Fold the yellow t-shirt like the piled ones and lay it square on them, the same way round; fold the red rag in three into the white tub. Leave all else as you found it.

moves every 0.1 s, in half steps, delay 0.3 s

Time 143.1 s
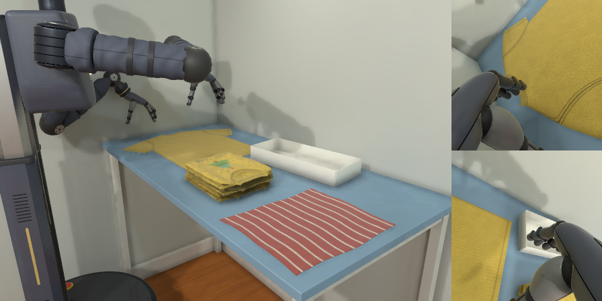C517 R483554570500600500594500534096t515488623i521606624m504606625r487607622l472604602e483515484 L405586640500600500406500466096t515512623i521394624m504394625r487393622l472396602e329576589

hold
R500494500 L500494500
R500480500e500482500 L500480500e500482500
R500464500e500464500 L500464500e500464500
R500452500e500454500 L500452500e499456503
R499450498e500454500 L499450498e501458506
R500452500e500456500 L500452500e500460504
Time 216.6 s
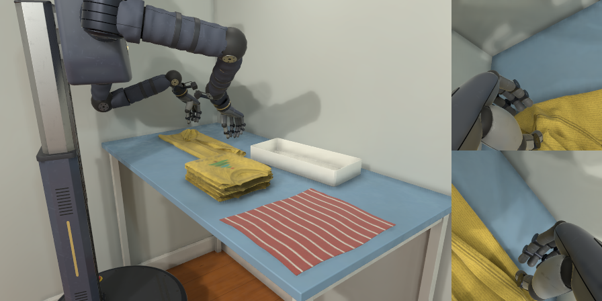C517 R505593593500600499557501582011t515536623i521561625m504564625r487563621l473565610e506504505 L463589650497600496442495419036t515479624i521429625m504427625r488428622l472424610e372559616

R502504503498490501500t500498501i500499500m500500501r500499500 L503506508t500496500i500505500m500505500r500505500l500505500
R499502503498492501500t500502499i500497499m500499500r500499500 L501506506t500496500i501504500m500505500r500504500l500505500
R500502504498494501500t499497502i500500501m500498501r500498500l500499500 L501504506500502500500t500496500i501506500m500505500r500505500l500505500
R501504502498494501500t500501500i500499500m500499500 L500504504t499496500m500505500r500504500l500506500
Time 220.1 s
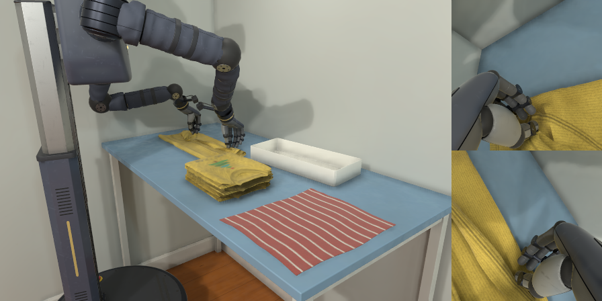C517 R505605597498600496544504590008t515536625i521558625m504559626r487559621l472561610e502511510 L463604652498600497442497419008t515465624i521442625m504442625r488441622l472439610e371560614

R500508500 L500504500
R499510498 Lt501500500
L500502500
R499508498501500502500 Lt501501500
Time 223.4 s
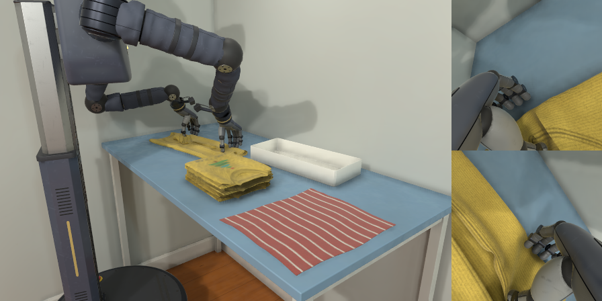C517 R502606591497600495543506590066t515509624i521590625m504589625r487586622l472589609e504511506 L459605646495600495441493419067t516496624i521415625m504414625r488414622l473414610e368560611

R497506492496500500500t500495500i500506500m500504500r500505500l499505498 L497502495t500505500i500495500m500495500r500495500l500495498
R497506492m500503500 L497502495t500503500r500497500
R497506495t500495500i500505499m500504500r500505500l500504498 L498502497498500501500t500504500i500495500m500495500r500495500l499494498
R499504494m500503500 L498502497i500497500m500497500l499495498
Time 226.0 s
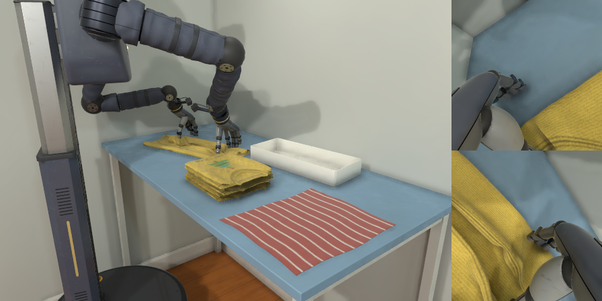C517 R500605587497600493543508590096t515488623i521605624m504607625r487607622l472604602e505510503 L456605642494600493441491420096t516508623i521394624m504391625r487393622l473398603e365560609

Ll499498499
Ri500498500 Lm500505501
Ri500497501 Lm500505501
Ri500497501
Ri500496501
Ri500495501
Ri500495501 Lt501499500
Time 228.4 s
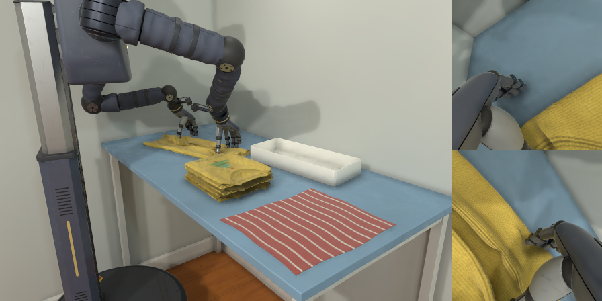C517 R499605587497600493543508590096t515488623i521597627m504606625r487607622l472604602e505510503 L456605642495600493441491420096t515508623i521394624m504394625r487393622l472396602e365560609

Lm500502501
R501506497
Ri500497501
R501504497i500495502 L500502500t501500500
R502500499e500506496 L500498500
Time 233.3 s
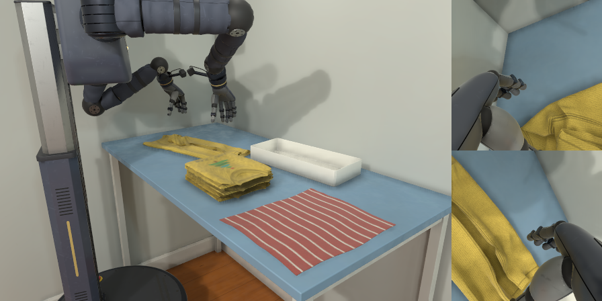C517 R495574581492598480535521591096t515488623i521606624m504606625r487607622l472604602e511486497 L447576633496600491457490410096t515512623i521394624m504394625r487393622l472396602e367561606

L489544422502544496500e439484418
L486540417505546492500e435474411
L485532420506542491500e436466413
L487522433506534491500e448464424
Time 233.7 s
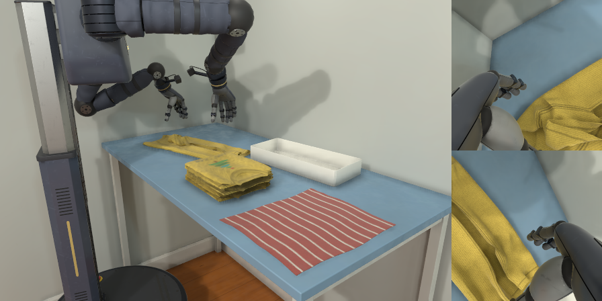C517 R495574581492598480535522591096t515488623i521606624m504606625r487607622l472604602e511486498 L447582625494600493441491420096t515512623i521394624m504394625r487393622l472396602e360560598

L488512451505526492500e462468443
L492506472504514495500e477480467
L498502489e491492489
Le499498498
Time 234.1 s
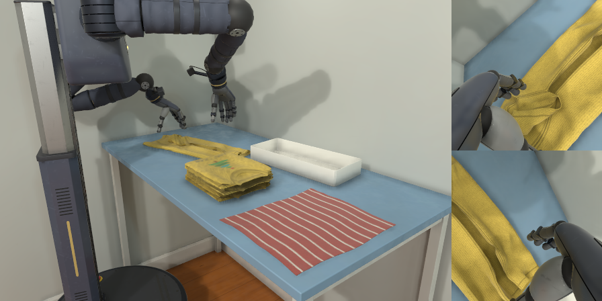C517 R495573581492598480535521591096t515488623i521606624m504606625r487607622l472604602e511486498 L444589608498600498419497442096t515512623i521394624m504394625r487393622l472396602e347554580

hold
hold
hold
hold
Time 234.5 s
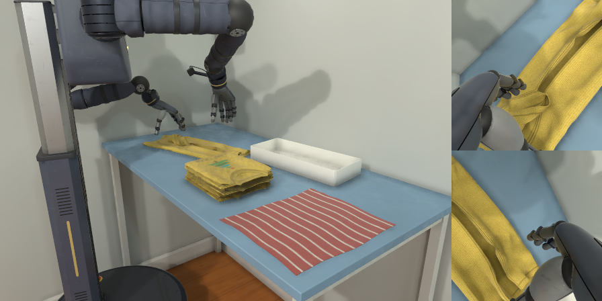C517 R495573581492598480535521591096t515488623i521606624m504606625r487607622l472604602e511486498 L443590605500600500415500447096t515512623i521394624m504394625r487393622l472396602e344551576

L500500500500502500500
hold
hold
hold
hold
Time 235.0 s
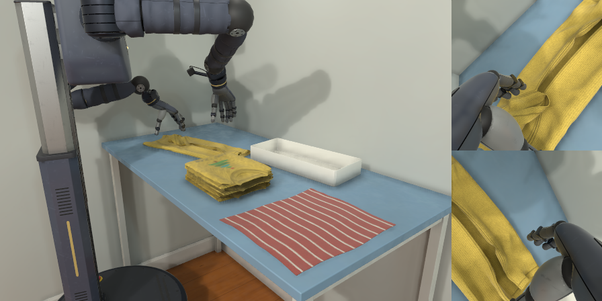C517 R495574581492598480535521591096t515488623i521606624m504606625r487607622l472604602e511486498 L443590605500600500415500448096t515512623i521394624m504394625r487393622l472396602e344551576

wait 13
R501500497 B500500501
L498500501 B500500502
R501500497 L497500502500498500500 B500500504
R502500496500502500500 L497500502 B500500506
R502500496 L497498502500498500500 B500500508
R503500493 L495498503 B500500509
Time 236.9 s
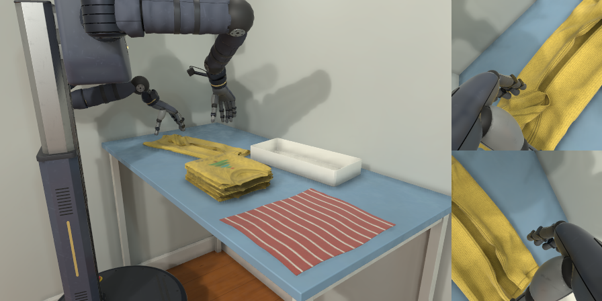C517 R495574581492598480535521591096t515488623i521606624m504606625r487607622l472604602e511486497 L443590605500600500415500447096t515512623i521394624m504394625r487393622l472396602e344551576

R504498491500502500500 B500500510
R507498489500504500500 L496500500 B500500511
R508500486500504500500 L496500500500498500500 B500500512
R508500483500504500500 B500500514
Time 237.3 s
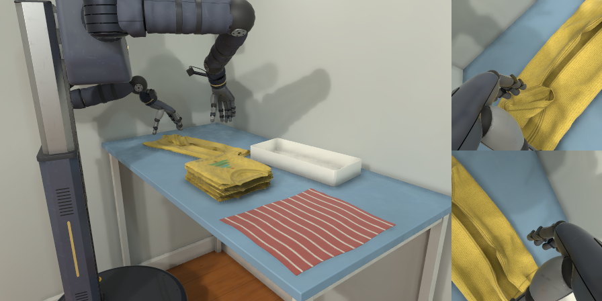C517 R494574582492598480534521592096t515488623i521606624m504606625r487607622l472604602e512486499 L440590607500600500417500444096t515512623i521394624m504394625r487393622l472396602e342550575

R508500483500506500500 L498500501 B500500515
R510500482500506500500 L497500502 B500500516
R512500481498506501500 L497500502500498500500 B500500517
R512500478498506501500 L497500502 B500500518
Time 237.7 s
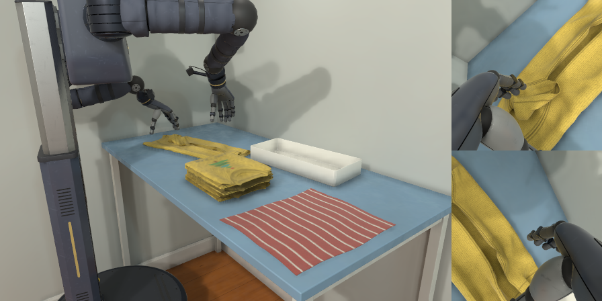C517 R494573582493598480533521592096t515488623i521606624m504606625r487607622l472604602e513486500 L436590608500600500420500440096t515512623i521394624m504394625r487393622l472396602e340550572

R513500475500506500500 L497500502 B500500519
R515500474500506500500 B500500520
R514500473500508500500 L497500499500498500500 B500500522
R514500473500508500500 L496500500 B500500522
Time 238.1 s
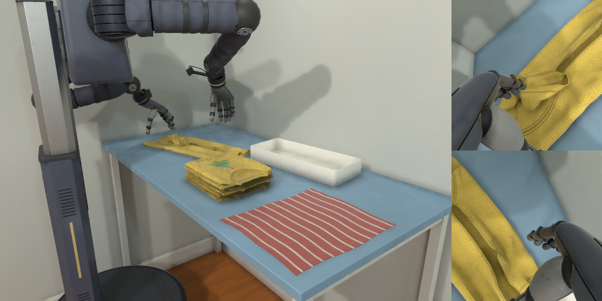C517 R493574583492598479533522592096t515488623i521606624m504606625r487607622l472604602e515486502 L431590611500600500424500435096t515512623i521394624m504394625r487393622l472396602e337549569

R515500472499508498500 B500500523
R516500469499508498500 L498500501 B500500523
R518500468500510500500 B500500524
R518500468500510500500 B500500524
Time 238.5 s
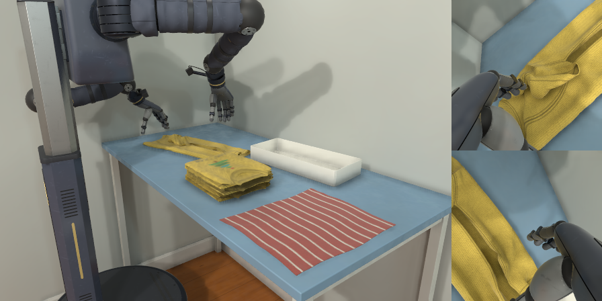C517 R493574584493598480532522592096t515488623i521606624m504606625r487607622l472604602e518486504 L425590613500600500429500430096t515512623i521394624m504394625r487393622l472396602e334549565

R518500468500510500500 B500500524
R518500468500510500500 L498500501 B500500524
R519500467500510500500 B500500524
R519500467500508500500 B500500525
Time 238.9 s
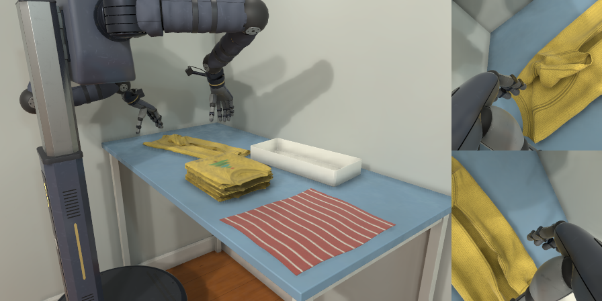C517 R493574584493598480532522592096t515488623i521606624m504606625r487607622l472604602e521485506 L419590615500600500434500425096t515512623i521394624m504394625r487393622l472396602e332549561

R519500467500508500500 B500500525
R517500466498510501500 B500500525
R518500465498510501500e504494469 B500500524
R518500465500510500500e505492466 B500500524
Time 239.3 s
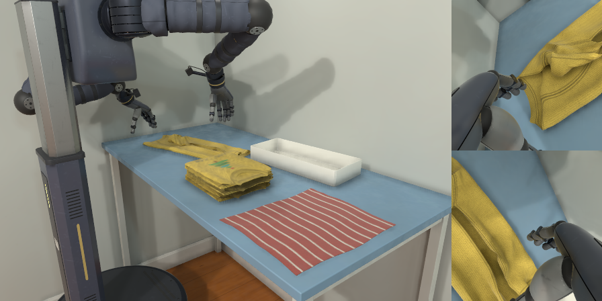C517 R493574584493598480531521592096t515488623i521606624m504606625r487607622l472604602e524485508 L412590617500600500440500420096t515512623i521394624m504394625r487393622l472396602e329549556

R519498467500510500500 B500500523
R518500468500510500500 L502500499 B500500523
R518500468500508500500 B500500522
R517500466500508500500 B500500521
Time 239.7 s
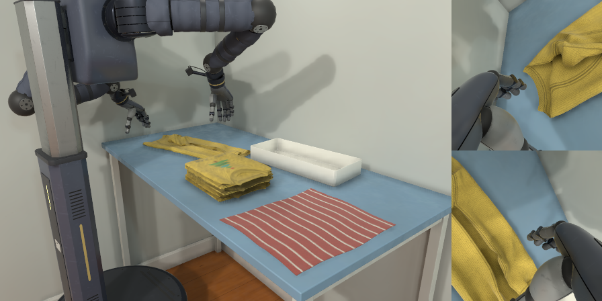C517 R493573584493598480532522592096t515488623i521606624m504606625r487607622l472604602e527484510 L405590618500600500446500416096t515512623i521394624m504394625r487393622l472396602e327549551

R518500468500510500500 L502500499 B500500520
R515500472500508500500 B500500520
R515500472500508500500 L503500501 B500500519
R514500473500508500500 B500500518
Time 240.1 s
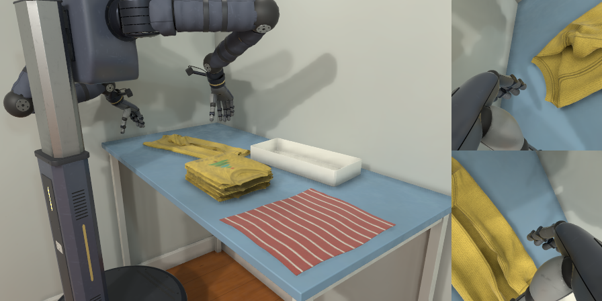C517 R493573584493598480532521592096t515488623i521606624m504606625r487607622l472604602e529484510 L400590619500600500452500412096t515512623i521394624m504394625r487393622l472396602e326549547

R515502474498508501500 L503500501500502500500 B500500517
R513500475498506501500 B500500516
R513500475499506498500 L503500501 B500500515
R512500478499506498500 L504500500 B500500513
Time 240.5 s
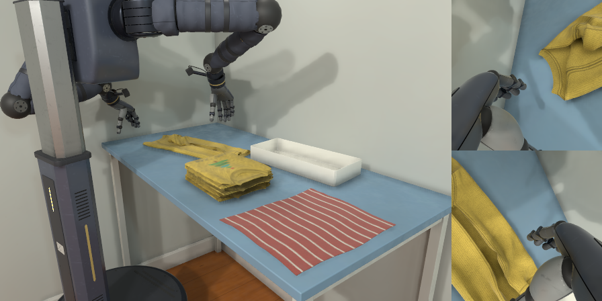C517 R493573583493598480532521592096t515488623i521606624m504606625r487607622l472604602e531485511 L395590619500600500457500410096t515512623i521394624m504394625r487393622l472396602e326549543

R511500479500506500500 L504500500500502500500 B500500512
R512500481500506500500 L504500500 B500500510
R508500483500506500500 L504498500 B500500509
R508500486500504500500 B500500508
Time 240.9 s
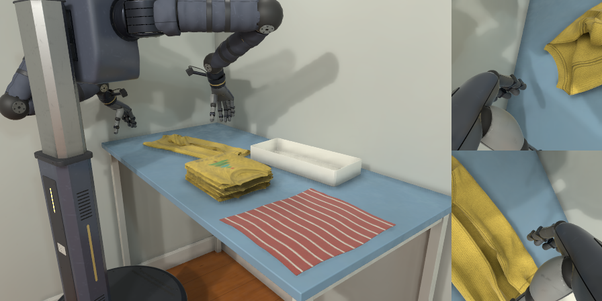C517 R494573583493598479533522592096t515488623i521606624m504606625r487607622l472604602e532485511 L392590619500600500460500408096t515512623i521394624m504394625r487393622l472396602e325550540

R506500487500504500500 L503500501500502500500 B500500506
R505500490 L504500500 B500500505
R504500491500502500500 L504500500
R503500493 L504500500500502500500 B500500502
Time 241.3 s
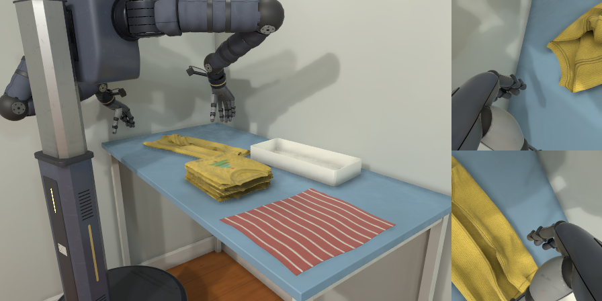C517 R494574582492598480534522592096t515488623i521606624m504606625r487607622l472604602e532485510 L390590619500600500461500408096t515512623i521394624m504394625r487393622l472396602e325550538

R503500493500502500500 L504500500
R502500496 L503500501
R502500496 L503500501
hold
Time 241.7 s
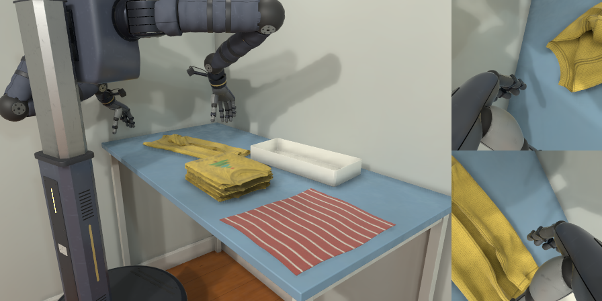C517 R495574581492598480535522591096t515488623i521606624m504606625r487607622l472604602e533485509 L390590619500600500461500408096t515512623i521394624m504394625r487393622l472396602e326550538

hold
hold
hold
hold
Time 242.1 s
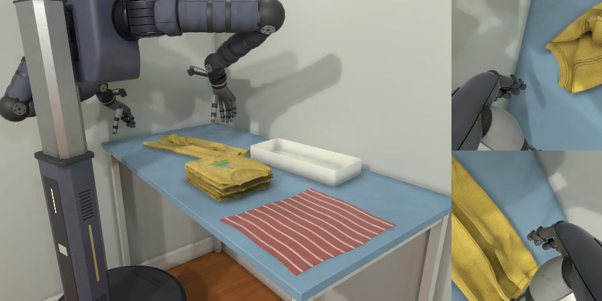C517 R495574580492598480535522591096t515488623i521606624m504606625r487607622l472604602e533485508 L391590619500600500461500408096t515512623i521394624m504394625r487393622l472396602e326551539

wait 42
R497500499499502503500
R493502497499502506500
R488502496498504508500
R482504494496506512500
R480504494496508517500
R475502494497512521500
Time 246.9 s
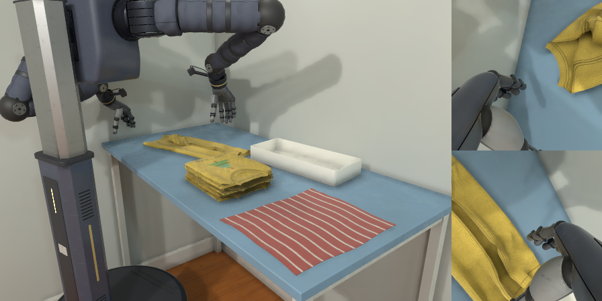C517 R494574580489597479536523591096t515488623i521606624m504606625r487607622l472604602e533486508 L391590619500600500461500408096t515512623i521394624m504394625r487393622l472396602e326551539

R470500493494514525500
R465500493494514528500
R462498495493516530500
R459494495492520533500
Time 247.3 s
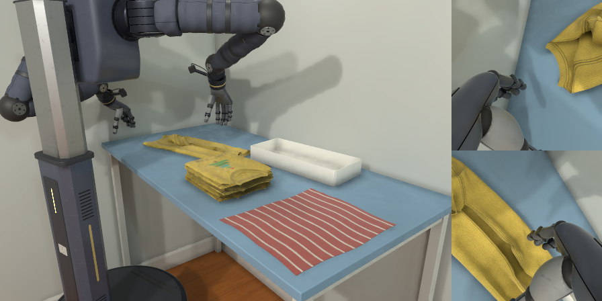C517 R488574578475594478539531587096t515488623i521606624m504606625r487607622l472604602e533486507 L391590619500600500461500408096t515512623i521394624m504394625r487393622l472396602e326551539

R457490499492524536500
R454484502492526540500
R455480507491528543500
R457474510491530546500
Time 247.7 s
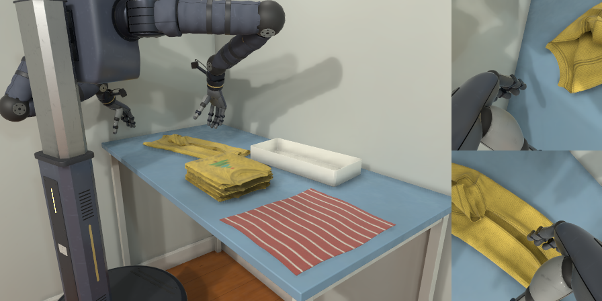C517 R479573577450584478541545579096t515488623i521606624m504606625r487607622l472604602e533487506 L391590619500600500461500408096t515512623i521394624m504394625r487393622l472396602e326551539

R458468516492534547500
R463464523490538549500
R469460529488540550500
R477456535490542551500e499508491
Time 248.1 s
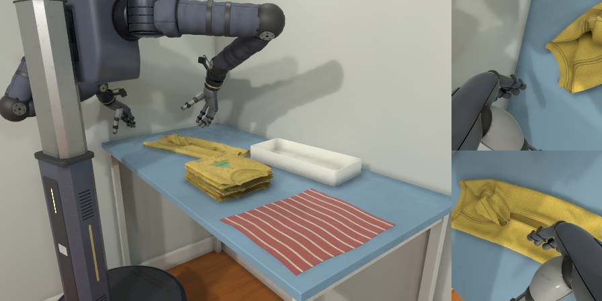C517 R468567580422561488539563567096t515488623i521606624m504606625r487607622l472604602e532489505 L391590619500600500461500408096t515512623i521394624m504394625r487393622l472396602e326551539

R488452541490546551500e498508489
R500452545488550552500e499506487
R512452549486552553500e498506489
R524456551484554554500e497512488
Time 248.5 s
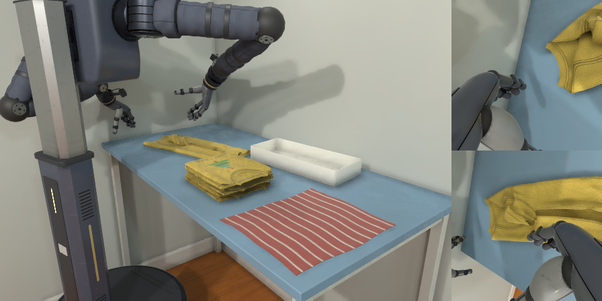C517 R461557588405528512530581550096t515488623i521606624m504606625r487607622l472604602e532492503 L391590619500600500461500408096t515512623i521394624m504394625r487393622l472396602e326551539

R537460552484556554500e497510488
R551466551482558554500e497508488
R561474549482558554500e497510488
R571486543479558553500
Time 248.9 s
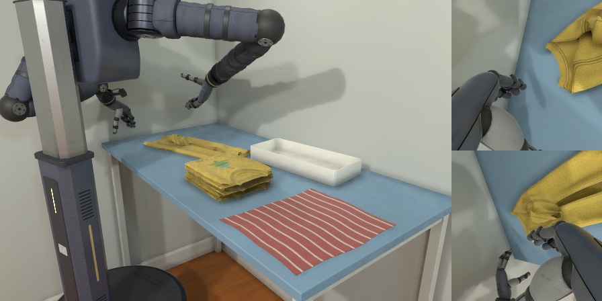C517 R465546600413493548510594532096t515488623i521606624m504606625r487607622l472604602e532493501 L391590619500600500461500408096t515512623i521394624m504394625r487393622l472396602e326551539

R579496536476560553500
R585506527476562553500
R587518519473560552500
R587528507471558551500
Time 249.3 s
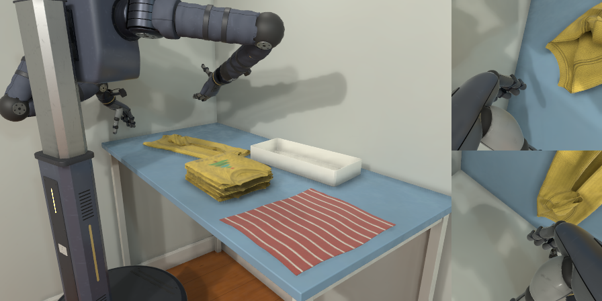C517 R481540611449475582482597519096t515488623i521606624m504606625r487607622l472604602e531495498 L391590619500600500461500408096t515512623i521394624m504394625r487393622l472396602e326551539

R583536498471558551500e497504488
R577546487470558550500e496510486
R572556476466556552500e496510486
R563558465466554552500e496506486
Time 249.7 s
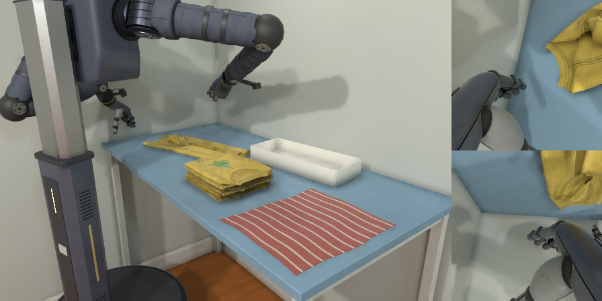C517 R502545615500484599453587514096t515488623i521606624m504606625r487607622l472604602e530497495 L391590619500600500461500408096t515512623i521394624m504394625r487393622l472396602e326551539

R550558459468550551500e495506489
R536558456467548549500e496506490
R526558451467544549500e496506490
R515552448466542547500e497504488
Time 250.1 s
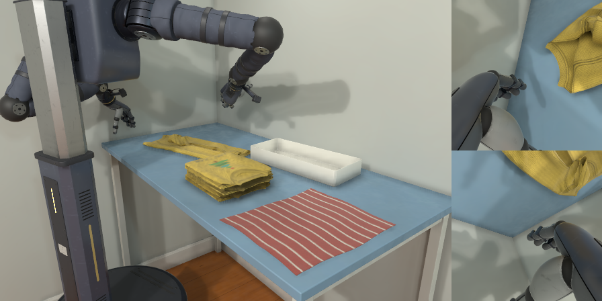C517 R518558609540515590430568520096t515488623i521606624m504606625r487607622l472604602e529498492 L391590619500600500461500408096t515512623i521394624m504394625r487393622l472396602e326551539

R502548447467538546500e496504490
R493542448469536545500e496504490
R487538449471534544500
R480530453473530543500
